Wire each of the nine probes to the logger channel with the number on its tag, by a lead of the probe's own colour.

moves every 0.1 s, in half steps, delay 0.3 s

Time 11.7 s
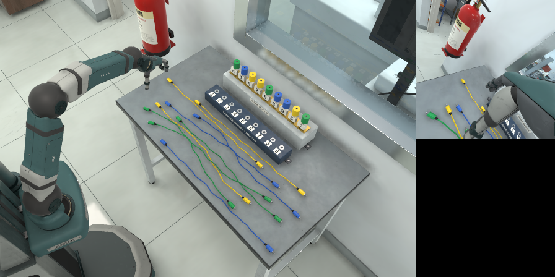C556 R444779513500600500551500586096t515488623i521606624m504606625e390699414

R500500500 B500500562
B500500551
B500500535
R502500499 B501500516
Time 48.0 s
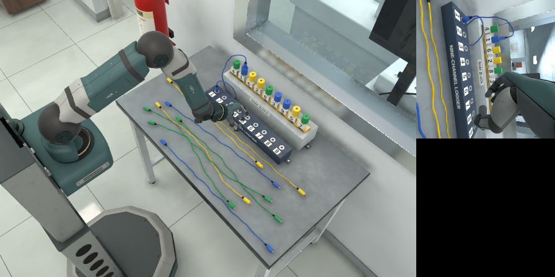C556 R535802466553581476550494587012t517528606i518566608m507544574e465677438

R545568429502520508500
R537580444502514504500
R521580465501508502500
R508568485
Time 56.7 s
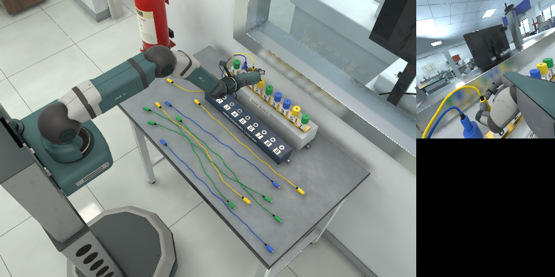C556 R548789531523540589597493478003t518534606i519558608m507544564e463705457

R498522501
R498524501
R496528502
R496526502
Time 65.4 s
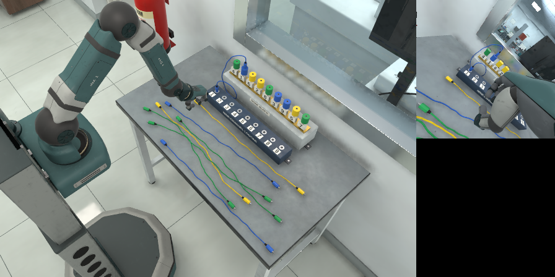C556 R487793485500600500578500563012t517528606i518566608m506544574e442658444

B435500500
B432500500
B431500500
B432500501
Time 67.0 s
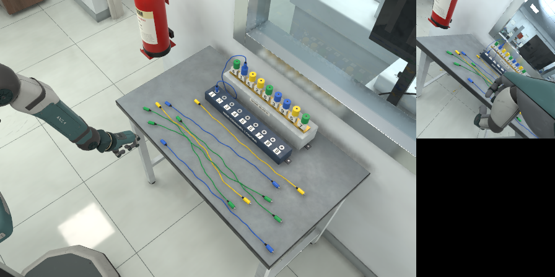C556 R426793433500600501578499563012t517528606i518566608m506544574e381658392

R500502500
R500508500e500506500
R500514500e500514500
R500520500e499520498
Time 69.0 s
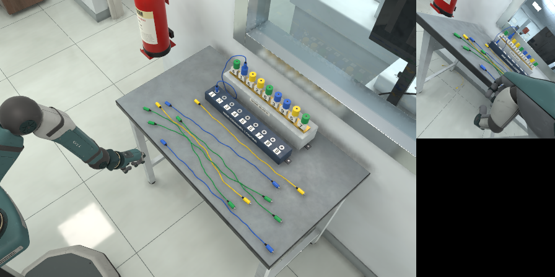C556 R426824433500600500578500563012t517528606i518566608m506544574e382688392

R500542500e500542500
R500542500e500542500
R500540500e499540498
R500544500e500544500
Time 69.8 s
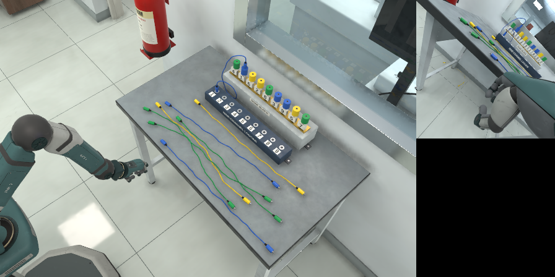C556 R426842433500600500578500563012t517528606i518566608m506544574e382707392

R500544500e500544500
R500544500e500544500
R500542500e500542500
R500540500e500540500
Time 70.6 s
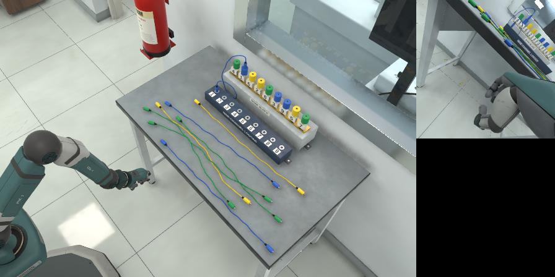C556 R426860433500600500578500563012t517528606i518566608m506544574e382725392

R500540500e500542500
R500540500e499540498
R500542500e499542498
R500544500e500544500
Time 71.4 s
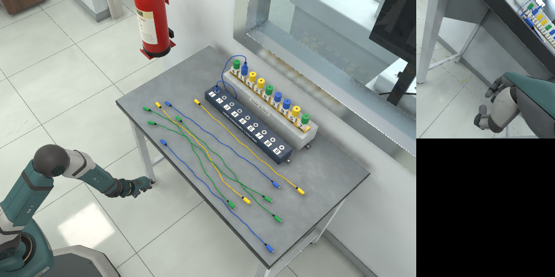C556 R426877433500600500578500563012t517528606i518566608m506544574e382743392

R502536499e496538497
R500530500e495532494
R500522500e496524497
R499516498e499516498
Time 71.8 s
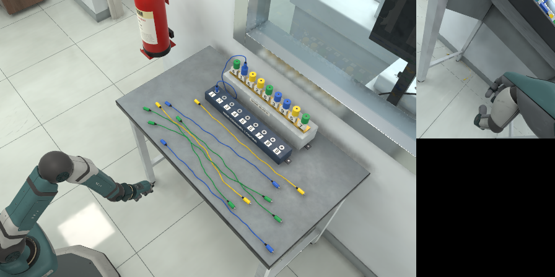C556 R426887433500600500578500563012t517528606i518566608m506544574e382752392

R499510498
hold
hold
hold
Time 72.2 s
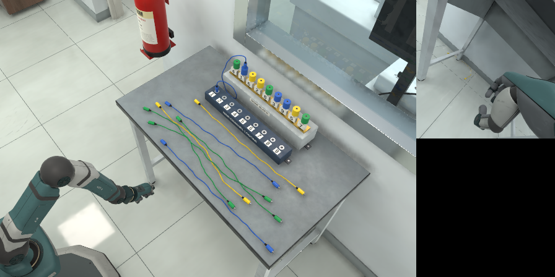C556 R426892433500600501578500563012t517528606i518566608m506544574e381758392

hold
R500504500
R500510500e500510500
R500518500e499518498
R500524500e499526498
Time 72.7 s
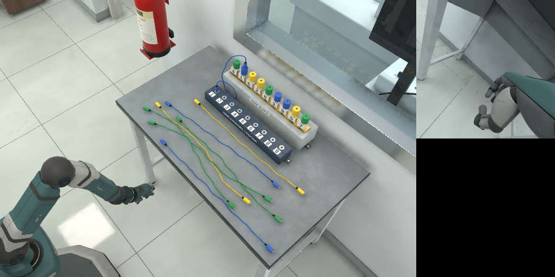C556 R426893433500600500578500563012t517528606i518566608m506544574e381758392

R500530500e499532498
R500538500e500540500
R500546500e503546501
R500552500e504550505
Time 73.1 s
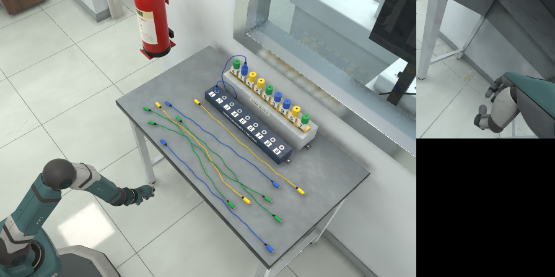C556 R426897433500600500578500563012t517528606i518566608m506544574e381761392

R500552500e504550505
R500548500e504546503
R500542500e501544502
R500542500e500542500
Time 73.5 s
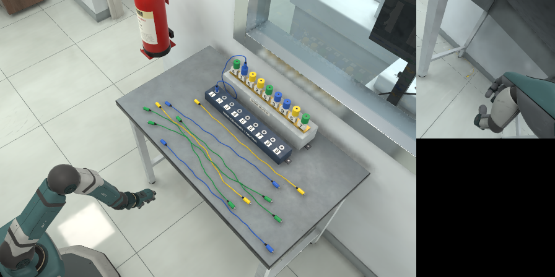C556 R426906433500600500578500563012t517528606i518566608m506544574e382771392

R500542500e500542500
R500540500e500540500
R502538499e499538498
R500540500e500542500
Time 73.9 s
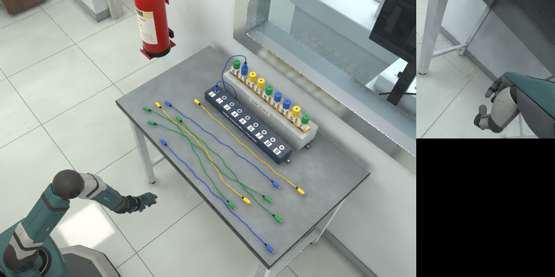C556 R426916433500600500578500563012t517528606i518566608m506544574e382780392

R500542500e500542500
R500540500e500542500
R500540500e499540498
R500542500e500544500
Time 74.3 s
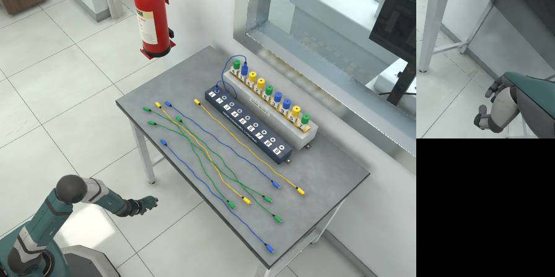C556 R426925433500600500578500563012t517528606i518566608m506544574e382789392

R500542500e500544500
R500542500e500542500
R500544500e501544502
R500544500e500544500
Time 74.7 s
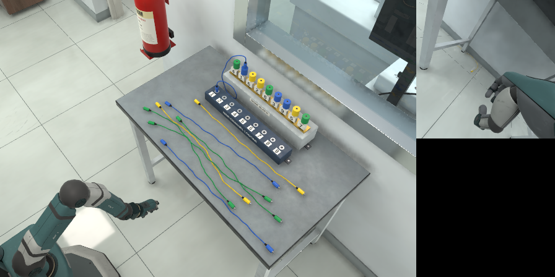C556 R426934433500600500578500563012t517528606i518566608m506544574e382798392

R500544500e500544500
R500542500e500542500
R500540500e500540500
R500538500e499540498
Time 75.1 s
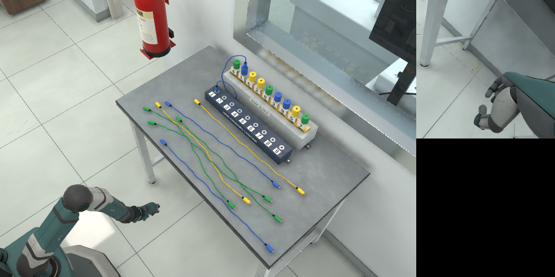C556 R426943433500600500578500563012t517528606i518566608m506544574e382807392

R500540500e499542498
R500544500e500544500
R500544500e500544500
R500544500e501544502
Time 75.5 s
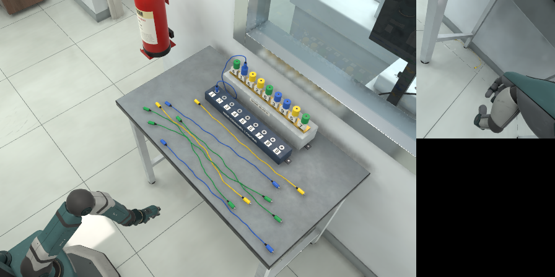C556 R426952433500600500578500563012t517528606i518566608m506544574e382815392

R500542500e500542500
R500542500e500544500
R500542500e500544500
R500542500e500542500
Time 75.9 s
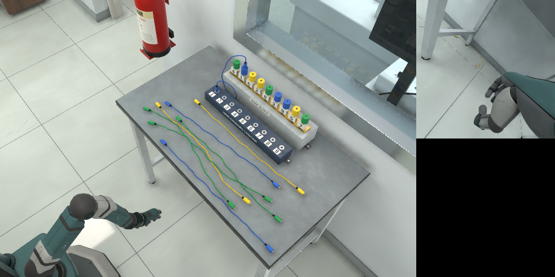C556 R426961433500600500578500563012t517528606i518566608m506544574e382825392

R500540500e500542500
R500540500e500540500
R500540500e500540500
R500538500e499538498
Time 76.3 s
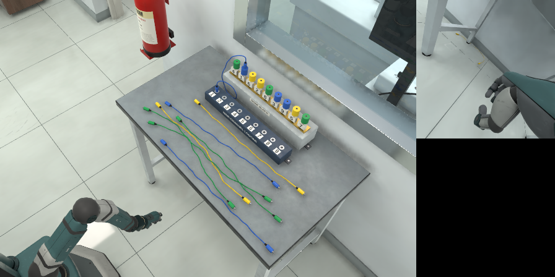C556 R426970433500600500578500563012t517528606i518566608m506544574e382833392

R500530500e496534495
R500522500e496524495
R500514500e496516497
hold
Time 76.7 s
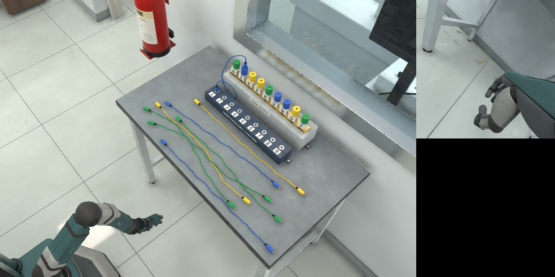C556 R426978433500600500578500563012t517528606i518566608m506544574e382842392

hold
hold
hold
hold
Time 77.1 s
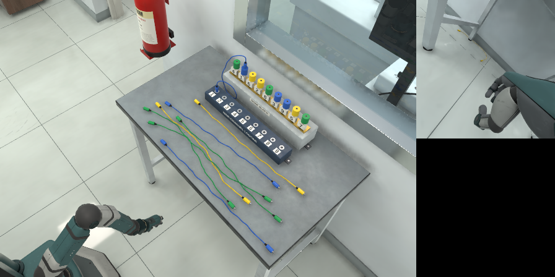C556 R426980433500600501578500563012t517528606i518566608m506544574e381845392

R487506520498490496500
R475510541496480493500
R464514560496472491500
R458516569497468488500
R454518574496464487500
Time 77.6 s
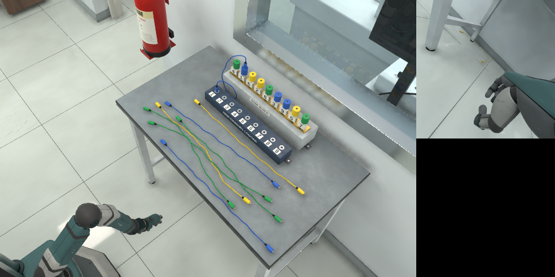C556 R425980434501600500576499565012t517528606i518566608m506544574e381846393

R450518576496464487500
R446518573496466487500
R443518570497466486500
R440518569497466486500
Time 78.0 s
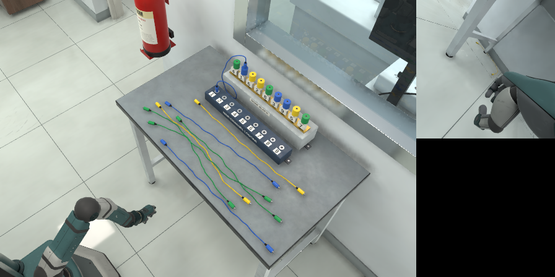C556 R418984447510600498559496580012t517528606i518566608m506544574e378850401

R438518568497466486500
R435518563497466486500
R432518562499466485500
R431518558499466485500
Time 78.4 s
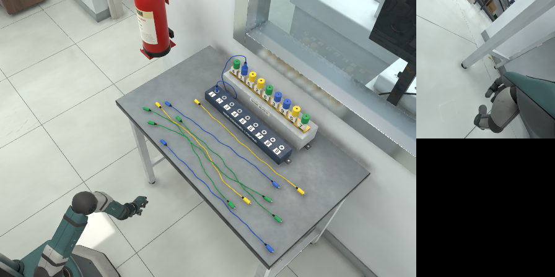C556 R406988464521598499534494594012t517528606i518566608m506544574e372854409

R428518557499466485500
R426518554499466485500
R423520551501466484500
R419520548501466484500
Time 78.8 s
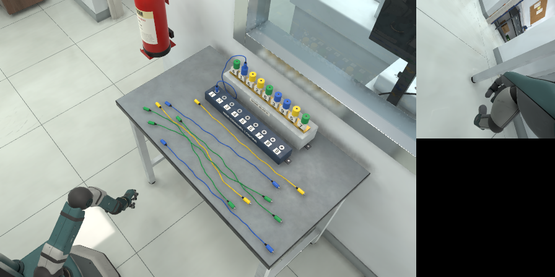C556 R393991476532595504508493599012t517528606i518566608m506544574e365859417

R417520545501466484500
R416518543503466483500
R415518539503466483500
R411518537503466483500
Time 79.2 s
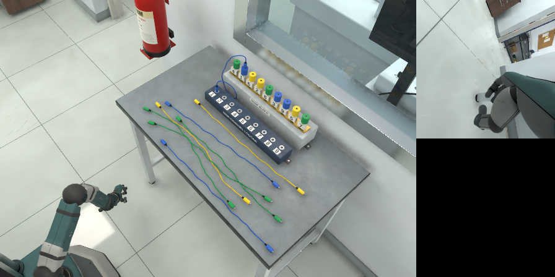C556 R377995487541590513483494598012t517528606i518566608m506544574e356864424

R407520532503466483500
R406518530505466482500
R407518528506468484500
R418516524505472487500
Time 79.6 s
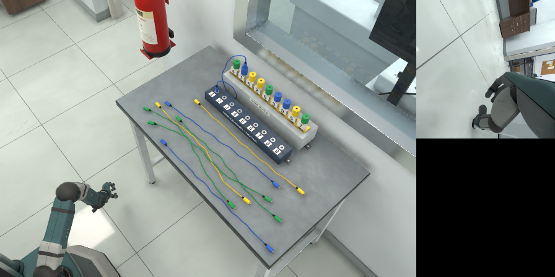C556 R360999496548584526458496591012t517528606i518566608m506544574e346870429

R435514516504478489500
R461508510502488495500
hold
R496498500500498500500
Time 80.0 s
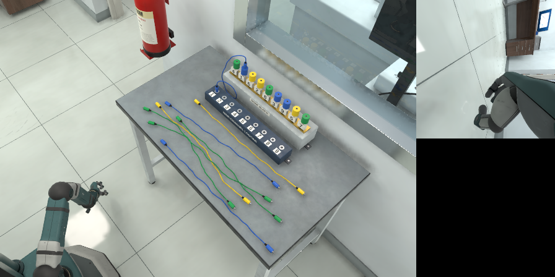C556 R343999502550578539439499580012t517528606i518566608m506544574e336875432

hold
R498500501500500500500
R500500500
B500500493
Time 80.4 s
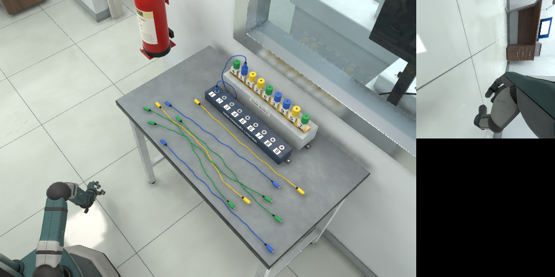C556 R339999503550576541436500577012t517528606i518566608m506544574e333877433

B500500481
B500500465
R502500499 B500500453
B500500442
R502500499 B500500433
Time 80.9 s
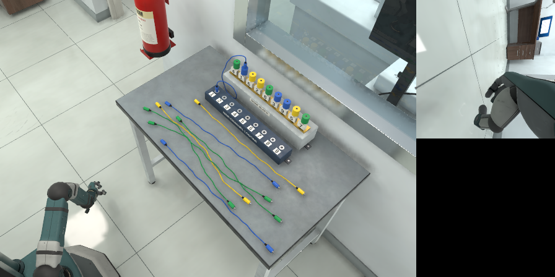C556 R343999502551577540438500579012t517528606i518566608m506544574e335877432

B500500427
B500500424
R500500500 B500500424
B500500425
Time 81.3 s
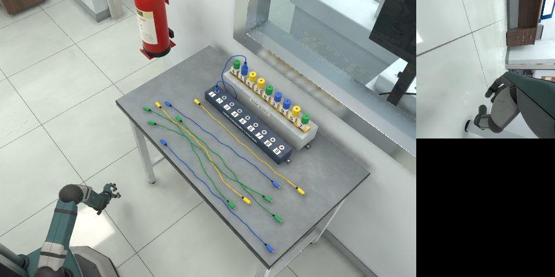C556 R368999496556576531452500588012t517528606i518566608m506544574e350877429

B500500430
B500500438
B500500448
B500500460
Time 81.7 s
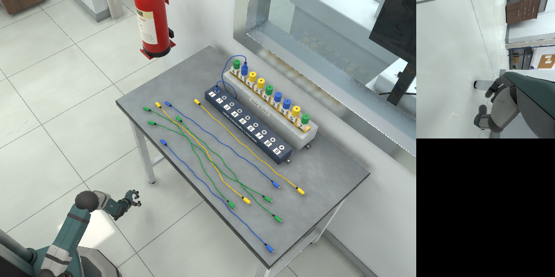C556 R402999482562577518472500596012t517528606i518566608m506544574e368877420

R500500500 B500500473
B500500487
R499500503 B503500497
B510500501
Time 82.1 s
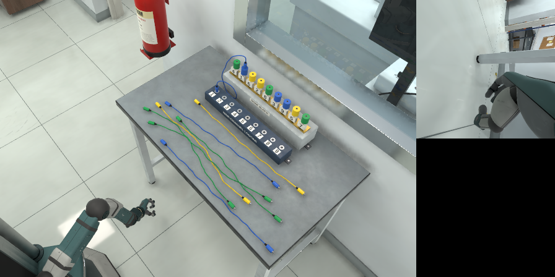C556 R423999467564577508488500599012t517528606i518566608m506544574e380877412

R500500500 B519500501
B528500501
B537500501
B544500500
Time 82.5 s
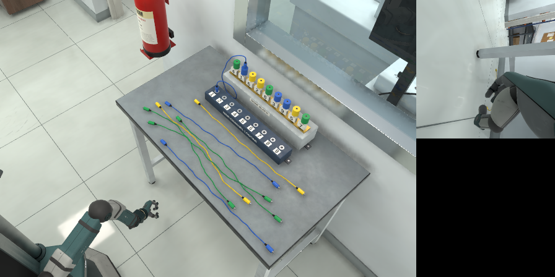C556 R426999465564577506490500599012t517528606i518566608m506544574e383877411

B551500500
B557500500
B562500501
B566500501
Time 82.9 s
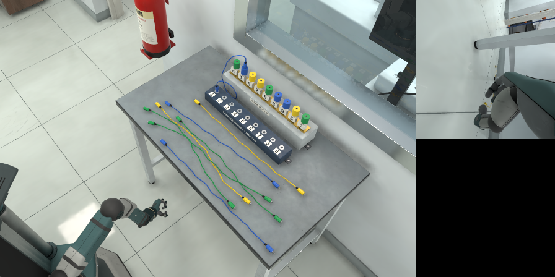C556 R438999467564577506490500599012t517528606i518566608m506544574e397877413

B569500501
B571500500
B573500500
B573500500
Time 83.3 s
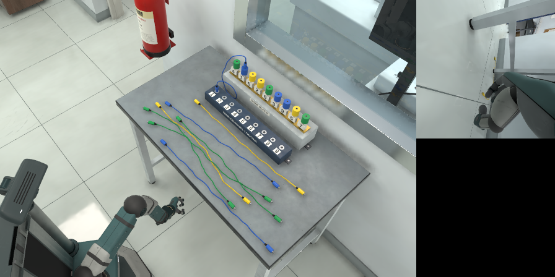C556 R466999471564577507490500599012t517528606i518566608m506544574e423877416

B572500501
B569500501
B566500501
B562500500
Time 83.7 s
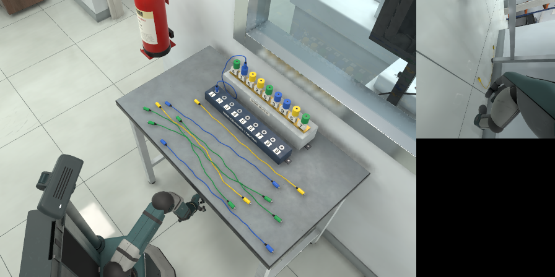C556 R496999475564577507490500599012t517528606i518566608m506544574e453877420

B556500500
B550500500
B544500501
B536500501
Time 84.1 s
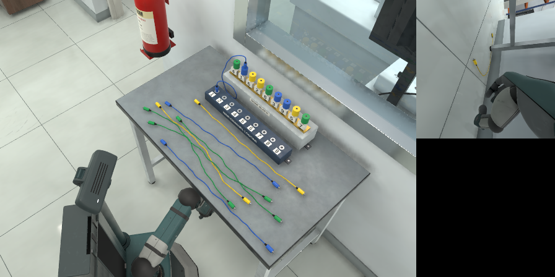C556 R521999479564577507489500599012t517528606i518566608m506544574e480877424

B527500500
B518500500
B510500500
hold
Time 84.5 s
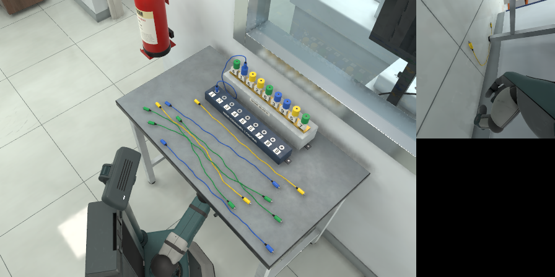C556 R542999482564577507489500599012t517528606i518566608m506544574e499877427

hold
hold
R484504521500496500500t500499500i500501500
R466510543501492502500
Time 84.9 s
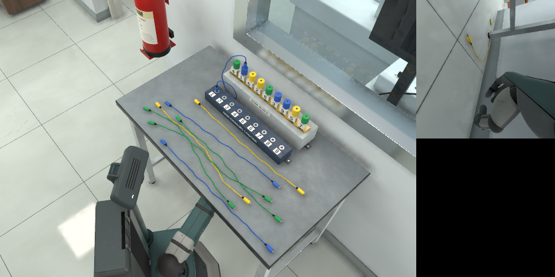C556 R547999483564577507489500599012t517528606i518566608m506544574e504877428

R450514562501488502500
R441516571499486503500
R437518577499484503500
R436520578499484503500
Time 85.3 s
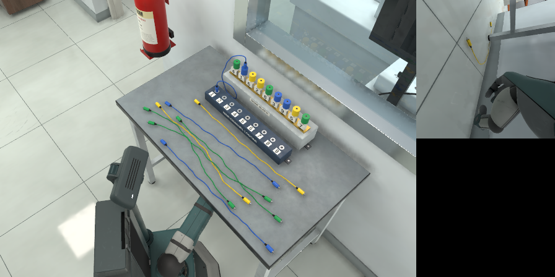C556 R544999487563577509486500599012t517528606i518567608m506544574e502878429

R436524578501486502500
R437528575501486502500
R439536572501486502500
R444540567501488502500
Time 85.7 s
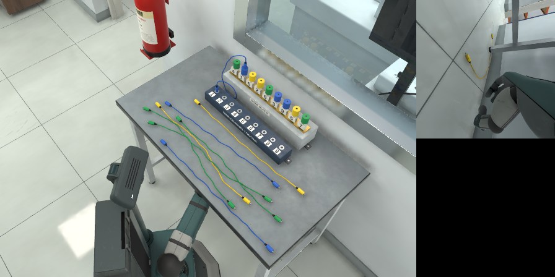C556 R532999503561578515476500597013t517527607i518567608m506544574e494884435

R447544561501488502500
R450546558500490500500
R457544548500490500500
R467536536
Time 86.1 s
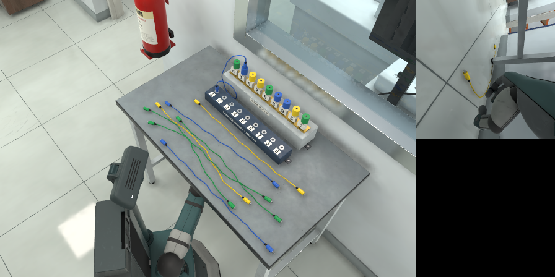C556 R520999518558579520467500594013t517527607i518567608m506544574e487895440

R479520521500496500500
R491508509
hold
R497500499
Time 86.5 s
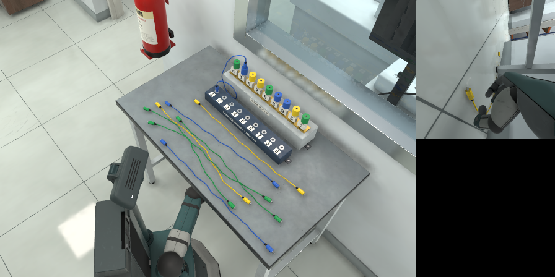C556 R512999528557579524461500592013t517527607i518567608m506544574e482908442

R500502500
R498524501
R498546501
R498548501
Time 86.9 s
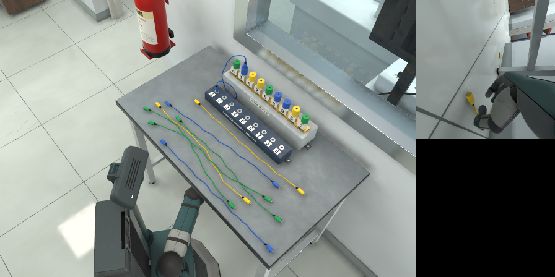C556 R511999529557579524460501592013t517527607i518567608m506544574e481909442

R500536500
R500520500
hold
hold
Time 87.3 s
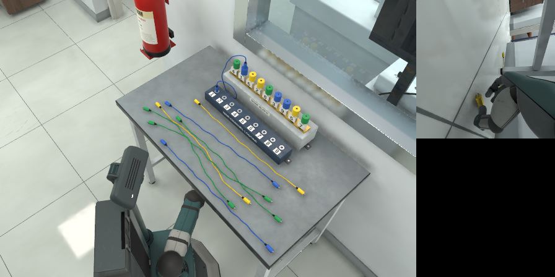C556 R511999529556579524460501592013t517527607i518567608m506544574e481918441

Rt500505500i500495500
hold
R500502500500500500500
Ri501495500
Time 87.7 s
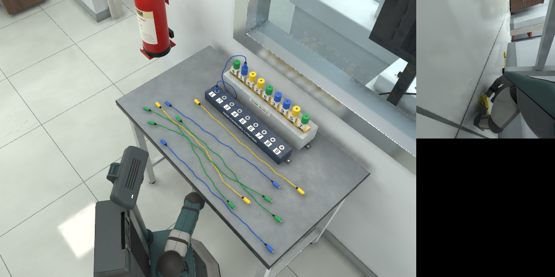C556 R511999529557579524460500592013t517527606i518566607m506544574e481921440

hold
Rt500502500
Rt501500500i500499500
Rt501505497i501493497m500500498
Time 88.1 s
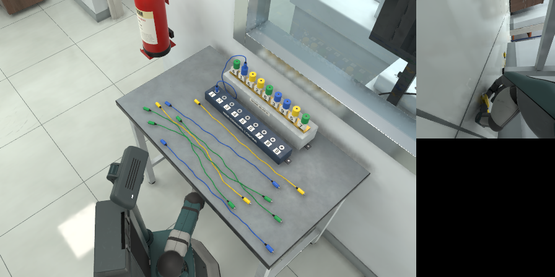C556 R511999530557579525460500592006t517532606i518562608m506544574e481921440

Rt501510494i502488493m500500497
Rt502513493i503486492m500500497
Rt501510495i502489494m500500497
Ri501489495m500500497
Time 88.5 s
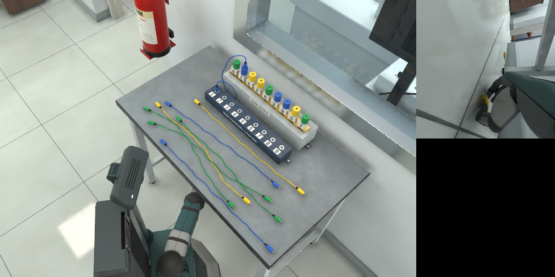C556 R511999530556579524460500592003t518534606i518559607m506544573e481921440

Rt501508496i500491496m500500497
Rt501507497i502492497m500500497
Rt500506497i501493497m500500497
R501500497t500504498i500495498m500500497
